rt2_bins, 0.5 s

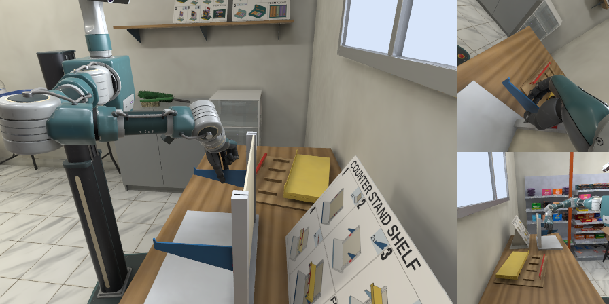R 440 -312 171, 19 -2 -98, 15 99 1, 20, tips 15 29 125, 24 64 126, 7 64 125, -10 40 65, -21 39 58. Base. Camera 432 -1005 541, 3 92 -40, 100 -5 -3

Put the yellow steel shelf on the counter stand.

0 127 128 136 128 128 128 203 128 128 128 128 128 128 128 128 128 128 128 128 128 127 129 128 128 128
